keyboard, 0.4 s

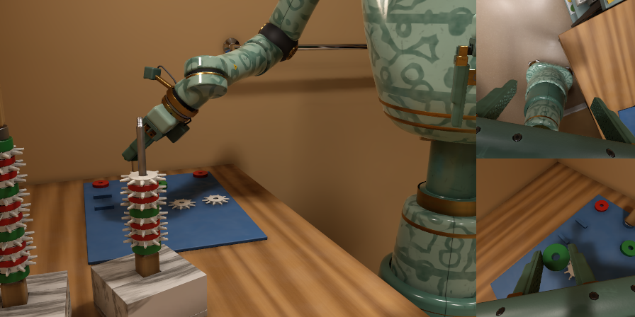R -203 249 912, -69 71 15, 22 0 98, 38. L 326 112 557, 0 100 0, -95 0 30, 110. Base. Camera 393, 0 28 96, 100 -1 0

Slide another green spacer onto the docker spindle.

R> d20 r53 s81 q10 x38
